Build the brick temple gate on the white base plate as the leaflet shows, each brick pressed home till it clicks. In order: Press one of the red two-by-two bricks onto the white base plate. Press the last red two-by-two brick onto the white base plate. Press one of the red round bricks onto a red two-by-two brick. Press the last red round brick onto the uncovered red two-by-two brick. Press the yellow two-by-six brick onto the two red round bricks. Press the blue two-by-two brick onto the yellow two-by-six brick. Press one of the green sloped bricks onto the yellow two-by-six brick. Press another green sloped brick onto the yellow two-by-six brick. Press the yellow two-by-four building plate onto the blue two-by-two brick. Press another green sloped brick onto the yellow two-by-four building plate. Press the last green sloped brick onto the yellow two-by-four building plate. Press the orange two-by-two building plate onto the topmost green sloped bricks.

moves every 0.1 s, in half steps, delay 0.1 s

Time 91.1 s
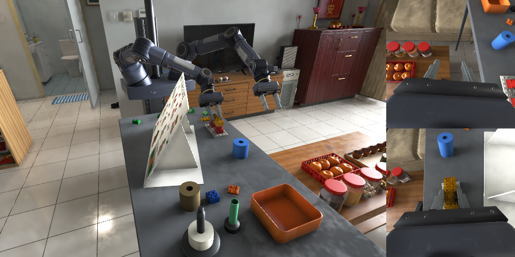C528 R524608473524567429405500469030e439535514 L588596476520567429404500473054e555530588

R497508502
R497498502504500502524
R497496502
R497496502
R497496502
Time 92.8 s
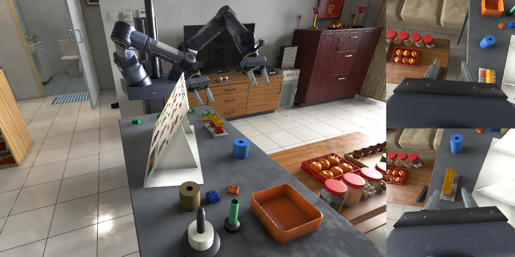C528 R512592489541571442418500442054e418517511 L572569488526576441408500460054e542502597

R448474568504466502500 L445414540512486506500
R450476567502466503500 L448418541512486506500
R449476565504466505500e432466515 L448422538512488506500
R449476565504466505500 L458436531509492506500
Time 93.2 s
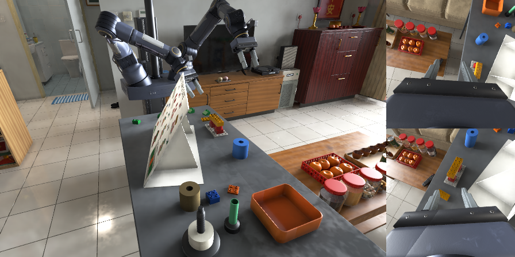C528 R501587503553572456436500423054e402508513 L561551497528582450413500451054e534491603

R452478560502468503500 L469454523506494505500
R462484550501474502500 L484476512
R475488536501482502500
R487492519501490502500
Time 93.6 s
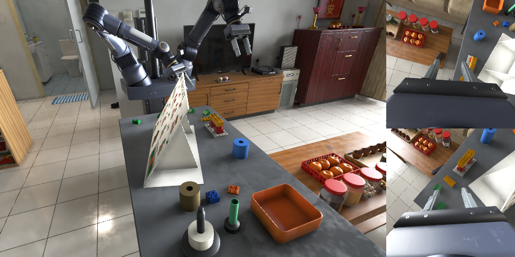C528 R491582515559574469455500411054e389500519 L555541502528585456415500447054e530487606

R495496506
hold
hold
hold
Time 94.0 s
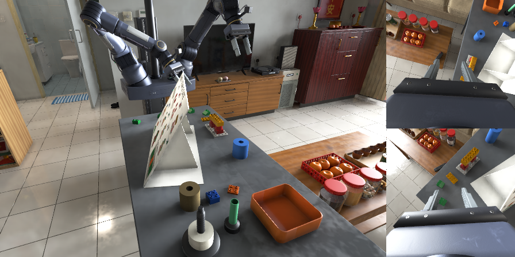C528 R489582517560575472459500409054e387499520 L555541502527585456415500447054e530487606

hold
L500498503
R501500502
L500500503
hold
R498498501
hold
B500498500
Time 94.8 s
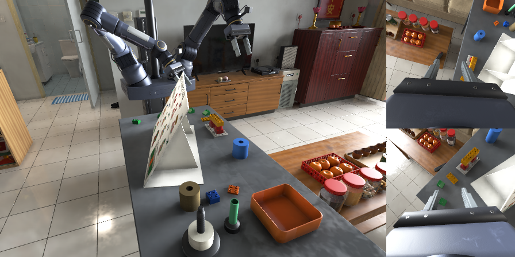C528 R490582517560575472458500409054e388499520 L555541502527585456415500447054e530487606

B499494502
B499487506
B498479509
L494496499502500499500 B498473511
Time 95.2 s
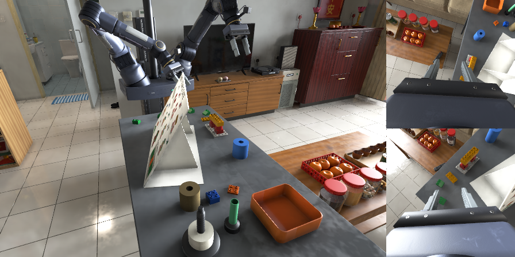C528 R488582517560575473460500409054e386499519 L553541502528585456416499446054e527487606

L496496501 B497467514
B496460517
B496454519
B496449521
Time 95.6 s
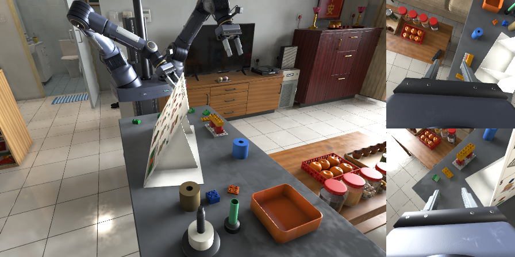C528 R479582514561575475463500407054e377499511 L545541502530586458418500443054e515487604

B495444523
B495439525
L496498501 B495436527
B495434528
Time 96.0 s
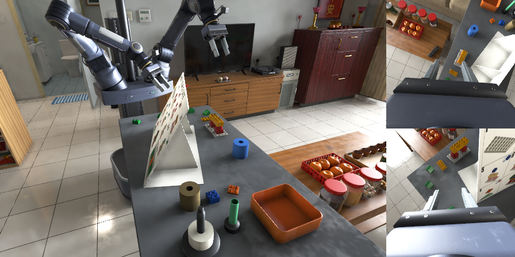C528 R462582507563575480471500404054e362499498 L528541500533586460423500436054e493487600

B495432528
B495429530
B495429530
B494427530
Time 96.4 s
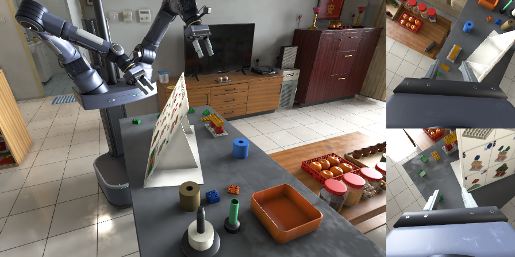C528 R444582498565575486479500402054e345499481 L511541497536586463429500430054e467487594

B494430529
B495429530
B495431529
B495433528
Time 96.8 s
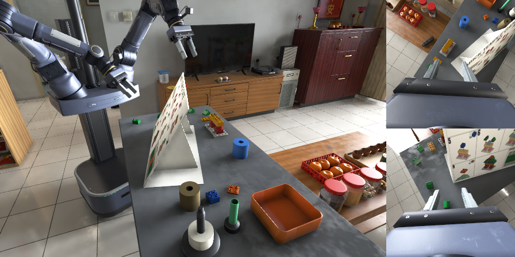C528 R428582489566575491487500401054e330499461 L495541493539586466435500424054e441487584

B495437526
B495441525
B496446523
B496451520
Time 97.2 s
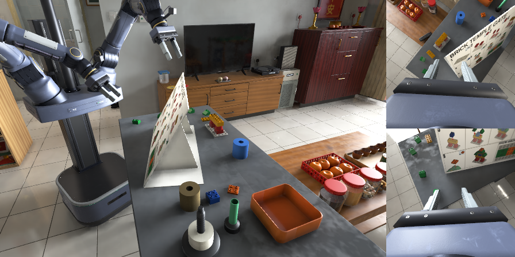C528 R413582477566575497495500400054e317499442 L479541487542586470441500419054e418487574

B496456518
B497462516
B497469513
B498475510
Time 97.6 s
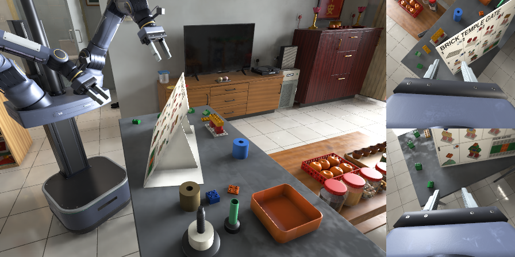C528 R402582468566575501501500400054e309499428 L467541482544586472446500416054e402487566

B498482508
B499489505
hold
B502497502
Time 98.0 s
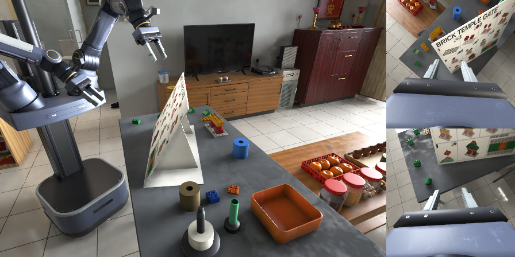C528 R398582465566575502503500400054e306499422 L464541480544586473448500415054e396487562

B504494504
B507489507
B510484510
B513480514
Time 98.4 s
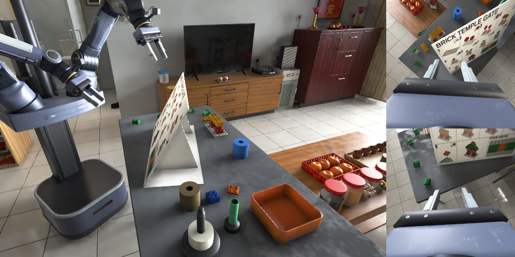C528 R399582463566575503505500400054e307499419 L465541479545586474449500414054e395487560

B516476517
B519473519
B522469522
B525464524
